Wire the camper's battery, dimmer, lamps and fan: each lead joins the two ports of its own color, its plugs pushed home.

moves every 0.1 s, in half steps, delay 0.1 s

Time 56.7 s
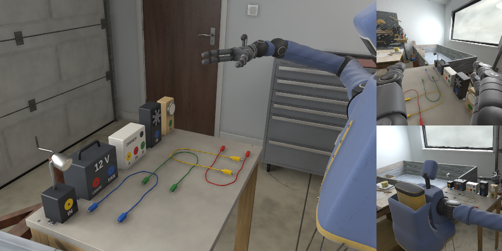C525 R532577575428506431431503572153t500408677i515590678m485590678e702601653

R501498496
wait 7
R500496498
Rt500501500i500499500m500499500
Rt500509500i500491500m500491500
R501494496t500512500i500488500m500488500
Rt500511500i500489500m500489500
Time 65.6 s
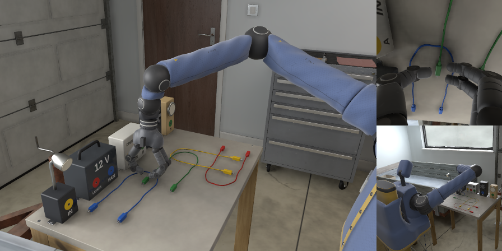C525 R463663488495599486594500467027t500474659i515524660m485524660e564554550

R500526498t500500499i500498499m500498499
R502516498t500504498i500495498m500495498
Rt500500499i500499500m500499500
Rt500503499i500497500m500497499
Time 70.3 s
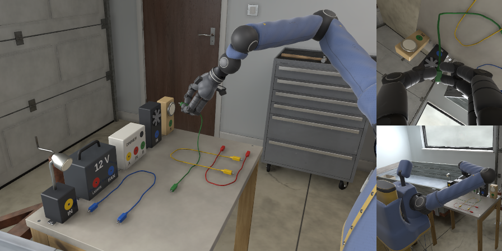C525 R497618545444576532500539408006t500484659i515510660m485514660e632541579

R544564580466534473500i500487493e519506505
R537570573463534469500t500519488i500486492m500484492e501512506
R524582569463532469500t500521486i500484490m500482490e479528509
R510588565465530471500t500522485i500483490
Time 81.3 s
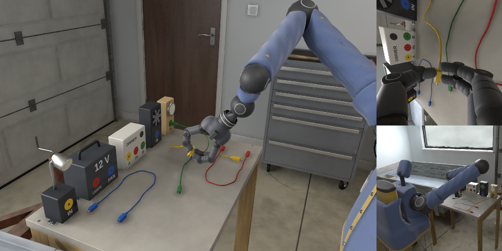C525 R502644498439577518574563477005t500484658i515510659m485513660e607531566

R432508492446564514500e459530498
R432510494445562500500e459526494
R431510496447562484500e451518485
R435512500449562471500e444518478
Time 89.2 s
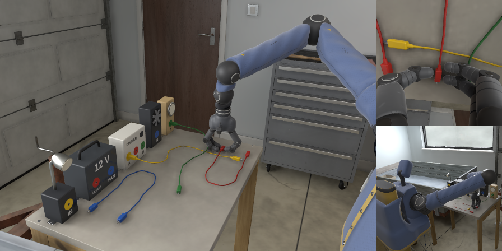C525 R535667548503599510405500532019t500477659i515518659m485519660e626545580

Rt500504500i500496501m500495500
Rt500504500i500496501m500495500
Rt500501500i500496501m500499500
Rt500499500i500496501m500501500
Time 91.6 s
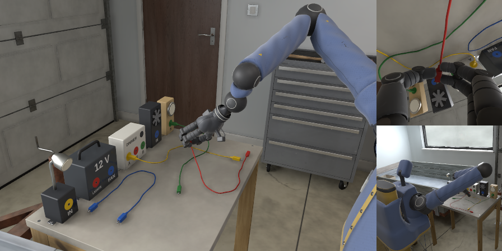C525 R499645520440575526430466437006t500483658i515510659m485513660e615535572

R411520473475448453500e442530491
R413526487467448456500e434540492
R409528498464450463500e415546484
R413530511472458476500e414546480
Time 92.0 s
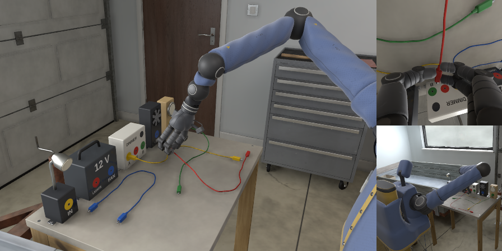C525 R479650511464593494453476415006t500483658i515510659m485513660e602539568

R422526520480470489500e428538478
R438516521490484498500e449530483
R454506517
R475500508
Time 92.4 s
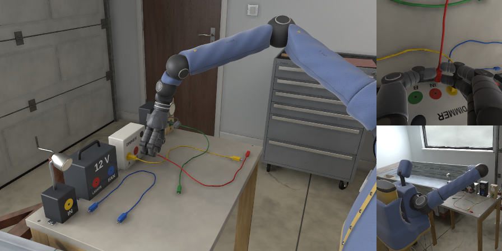C525 R464656514479594473469468411006t500483658i515510658m485513660e587546564

hold
R500498500
hold
hold
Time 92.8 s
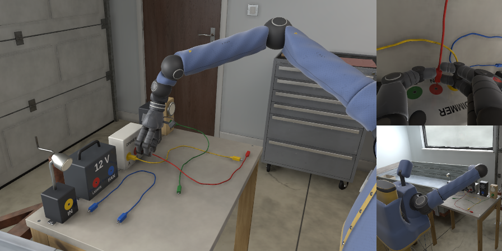C525 R459657516479594473470467410006t500483658i515510658m485513660e584547563

hold
R494496501500502500500
R488494504500504500500
R486494504
R488496502
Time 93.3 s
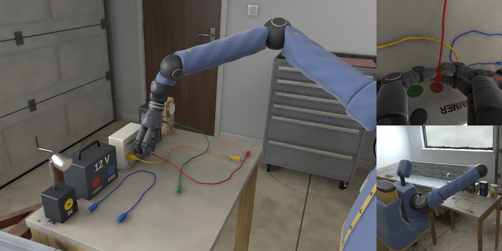C525 R458656516478594473468467411006t500483658i515510658m485513660e584547562

R490496501
R490496503
R488496504
R486496504
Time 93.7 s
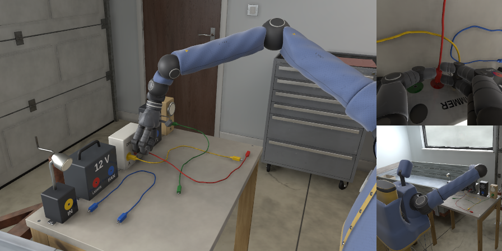C525 R455656518478594473468467411006t500483658i515510658m485513660e582547561

R483496507
R481496507
R483496507
hold
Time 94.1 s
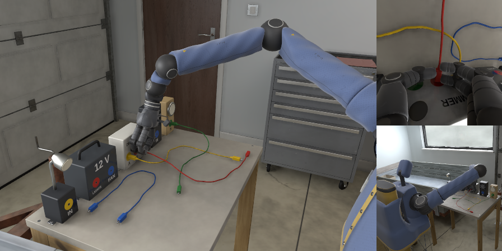C525 R453657518479594473468467411006t500483658i515510658m485513661e580548560

R496494503
R502494500
R504494499
hold
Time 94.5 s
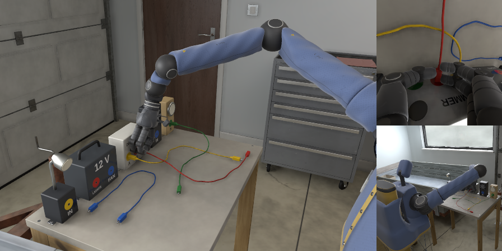C525 R453657518478594473468467411006t500483658i515510658m485513661e580548561

hold
R502494498t500519488i500487493m500483490
R504494497t500509494i500497497m500493495
Rt500497500i500508501m500505499
Rt500493501i500512502m500509499
Rt500492501i500512502m500510499
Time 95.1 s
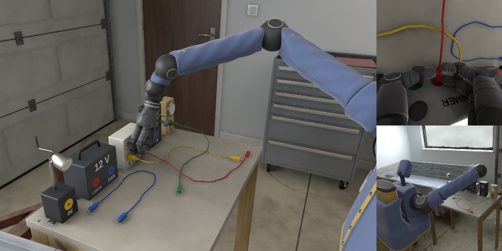C525 R453657518478594473468467411010t500482658i515514658m485515660e581548561

Rt500494500i500507501
Rt500498499m500503500
R506494497t500497500i500503500m500503501
R521474495t500493500i500507500m500507500e514484502
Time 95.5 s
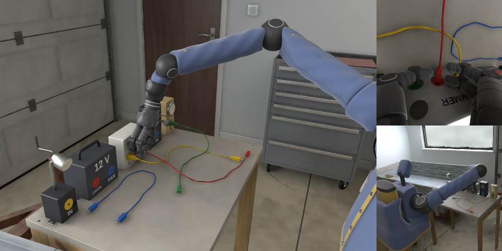C525 R454656518478594473468467411025t500476659i515523660m485523660e581548561

R541456490505494503500m500506500
R559446473518480511500
R567454460534464523500m500502500
R559466451549456533500e554434494
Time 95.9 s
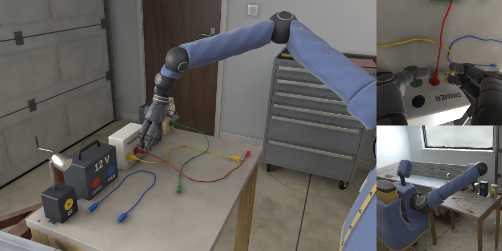C525 R463648515475594479479473406038t500469658i515529660m485529660e588541562

R551478448558452538500e542436486
R544486445560448538500e525464492
R542492445559444530500e512490500
R542494443553436516500e503486491
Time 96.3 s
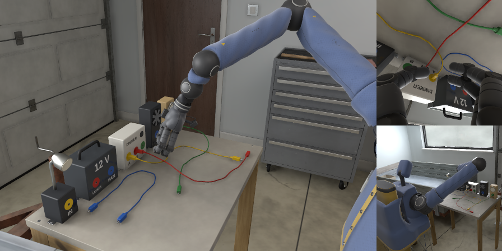C525 R473644505452588504517513402039t500469659i515530660m485530660e598529560

R541494439549430503500e497472480
R541494435545424493500e494466475
R539500436540424484500e490470473
R536506440526426470500e484478474
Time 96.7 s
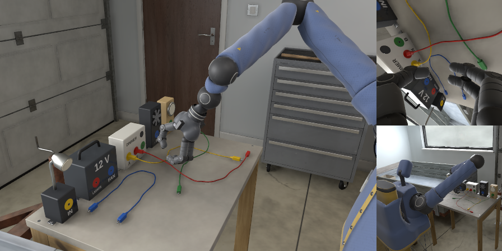C525 R482643493447585507560543433039t500469659i515530660m485530660e597523556

R528508445514430456500e471482470
R525514452504432445500e452490463
R521522452497436442500e432498452
R518532459495444450500e426508450
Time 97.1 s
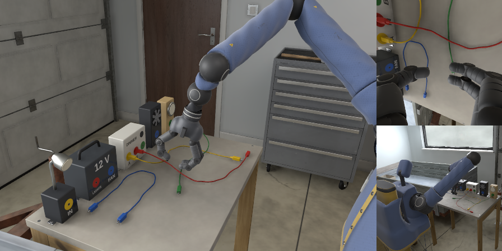C525 R489647482475597496595523478039t500469659i515530660m485530660e591518549

R515538467494454462500
R511542478497472478500
R506540489499486490500
R503522493
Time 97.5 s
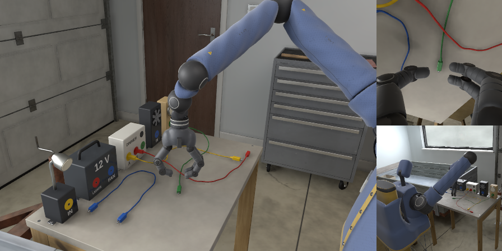C525 R492656476500599490600500505039t500469659i515530660m485530660e578520540

hold
hold
hold
R501516496500506502500t500506500i500495500m500495500
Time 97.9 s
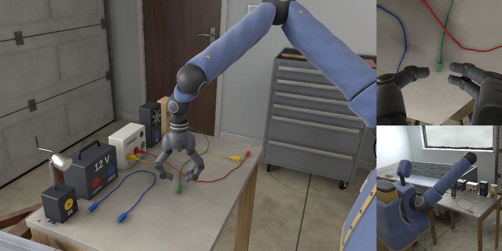C525 R492657476501599490600500506039t500469659i515530660m485530660e576521540

R503536495500512502500
R503544495500512500500t500506500i500495500m500495500e481530507
R501540496i500495500m500495500
R501526496i500495500m500495500
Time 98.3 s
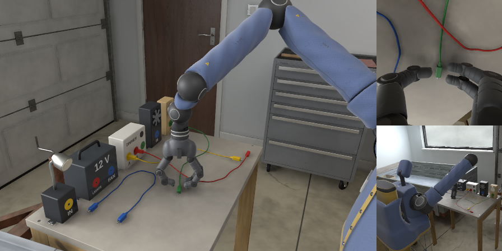C525 R492665476500599489600500500028t500475659i515525660m485525660e574525541

R502512498t500502500i500495500m500495500
R502504498t500503500i500495500m500495500
R502500498500502500500t500503500i500495500m500495500
Rt500504500i500495500m500495500
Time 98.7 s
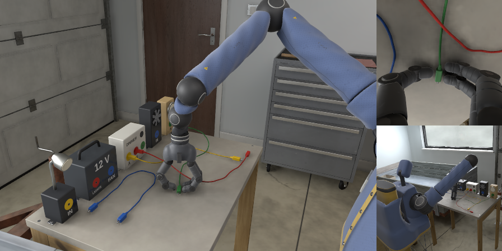C525 R493668475500599489600500500020t500477659i515519660m485519660e572527542

Rt500504500i500496500m500495500
Rt500504500i500496500m500495500
Rt500504500i500496501m500495500
Rt500499500i500496501m500501500
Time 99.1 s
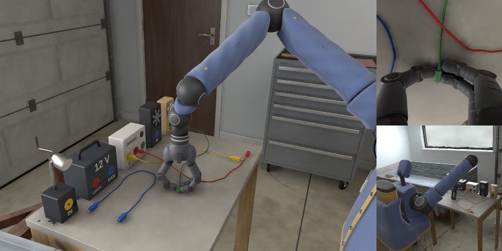C525 R492668475500599489600500499011t500481659i515514659m485514660e572528542

Ri500496501m500501500
Rt500504497i500498499m500496498
Rt500514493i500493496m500489495
Rt500520488i500488492m500484491
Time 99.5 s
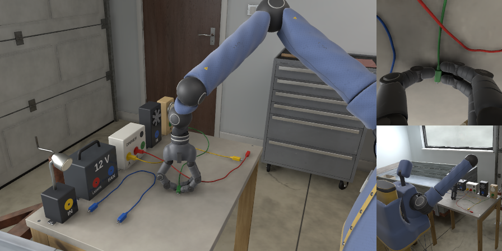C525 R493668475500599489600500499009t500481658i515511660m485514660e572528542

Rt500521487i500485491m500482490
R502494498
R500476498t500520487
R500452502501506504500
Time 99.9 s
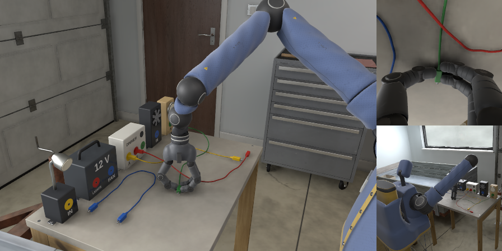C525 R493667475500599489600500499006t500484658i515510659m485513660e573528542

R501432508503524518500i500485492m500481490e556470524
R505424518505542536500e583468540
R506430525506550552500e593476551
R505442534507554560500
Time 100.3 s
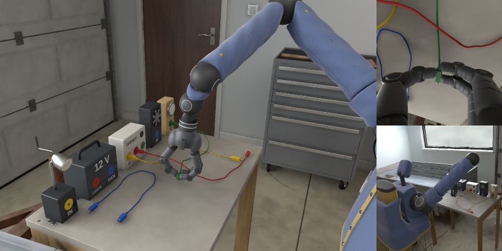C525 R492654479481598494596517479006t500483658i515510659m485513660e583522546

R501456544503556562500
R498468553499558559500
R494478566487562546500e537518533
R491488574475566534500e531524534
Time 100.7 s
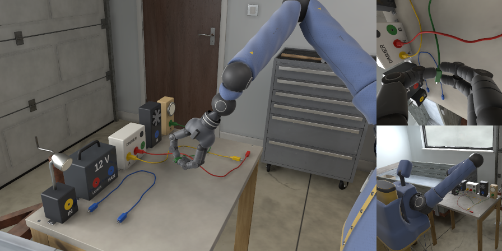C525 R491645489443582510565552444006t500483659i515510659m485513660e598520555

R486498581465568523500e530534540
R484508579459564512500e528540540
R475512575451560495500e529544542
R469516563443552482500e524550541
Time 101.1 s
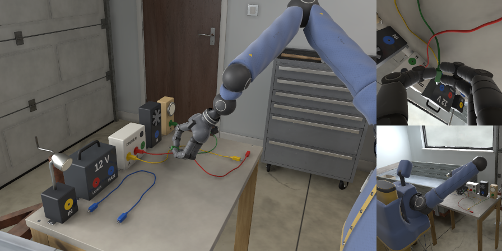C525 R488645505438577517527541413006t500483659i515510659m485513660e605526562

R464520556439546469500
R461524548438540463500
R454524541439536459500
R449524538443534460500e451558507
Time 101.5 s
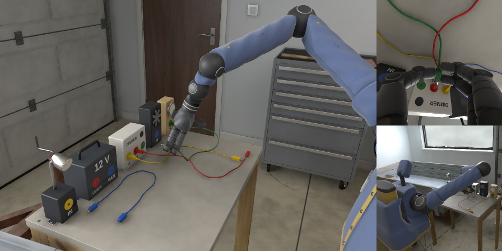C525 R480651518462593495494492400006t500483659i515510659m485513660e606536569

R444522535455530470500e443552498
R444518531469526480500
R451510524486516490500
R460504518
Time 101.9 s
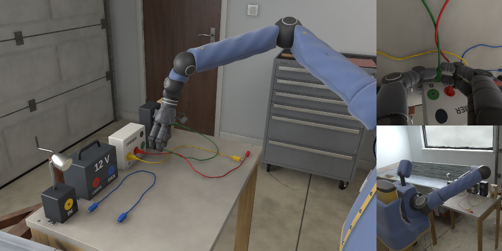C525 R468656525479594473470468410006t500483659i515510659m485513660e596547569

R475498508
hold
R502498498
hold
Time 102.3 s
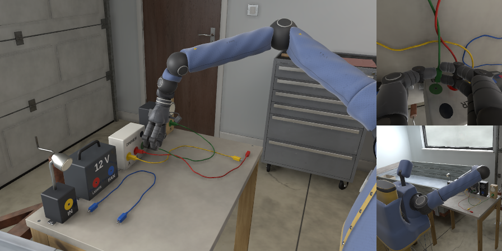C525 R464656527479594473469468411006t500483659i515510659m485513660e591548567

hold
hold
R492496503500504500500
R483496507498508498500
R483498507
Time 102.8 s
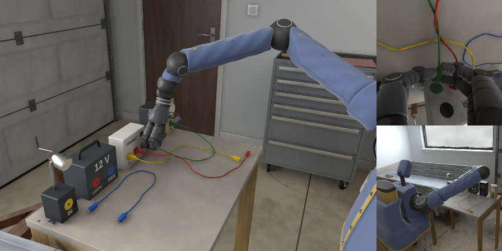C525 R463656528478594474467468411006t500483659i515510659m485513660e591548567

R486498504
R488496504
R488494504
R488496504
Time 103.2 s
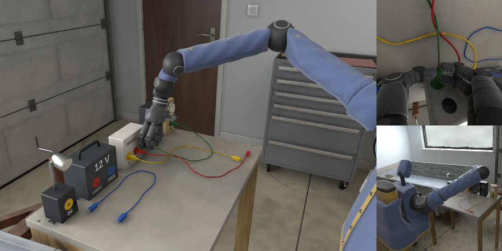C525 R460657529479594473466467412006t500483659i515510659m485513660e588549566

R487496506t500521486i500485491e484500490
R483496507
R481496507
R485496506
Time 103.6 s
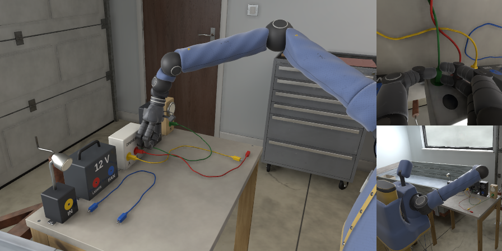C525 R458657530479594473466467412006t500484659i515510659m485513660e586549565

R487496506
R492496503
R498496500
R500496500
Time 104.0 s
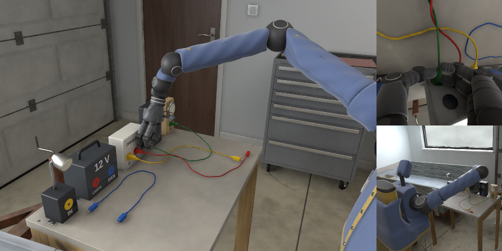C525 R458657530478594473466467412005t500484659i515510659m485513660e586549565

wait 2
R500496498t500519488i500487493m500483491
Rt500509494i500497497m500493495
Rt500497500i500508501m500505499
Rt500493501i500512502m500509500
Rt500492501i500513502m500509500
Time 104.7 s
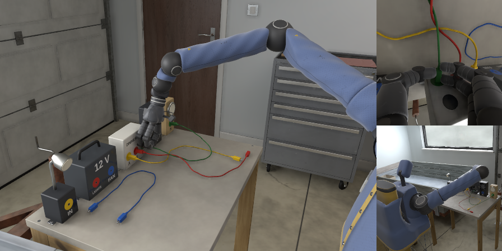C525 R458657530478594473466467412007t500483659i515511658m485514660e586549565

Rt500493500i500508501m500508500
Rt500498499i500503500m500506500
R510488497t500497500i500504500m500508500
R523470492t500493501i500507500m500512500
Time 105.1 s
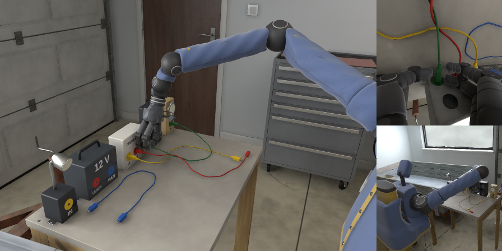C525 R458657530478594473466467412026t500475659i515523660m485523660e586549565

R537454474505496503500t500494500m500507500
R539448439516486512500m500502500e534456499
R531454408532476524500m500498500
R515466397548472535500
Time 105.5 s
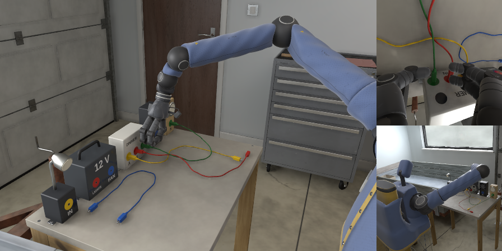C525 R464649525476594477470470409039t500469659i515529660m485532660e593544566

R503482398555470544500
R493490402558466548500e480456463
R491492402557462546500e462458451
R489492397554458536500e447466443
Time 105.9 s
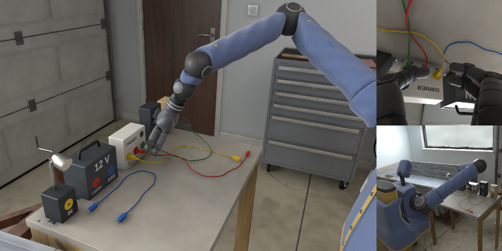C525 R465645505451587503496501400039t500469658i515530660m485530660e593532560

R484492393548452525500e441474440
R479496390542446510500e440478440
R477496390536444497500e447482443
R475498388530442483500e451484443
